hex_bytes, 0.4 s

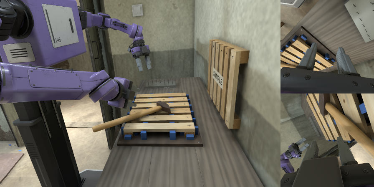R -50 258 629, 38 51 77, -32 85 -41, 48. L 5 239 1001, 17 95 -26, 85 0 53, 47. Base. Camera 1193, -4 36 93, 100 10 0

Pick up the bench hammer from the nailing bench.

77C83A7339FB830B137D88008008008008008007F4800800800
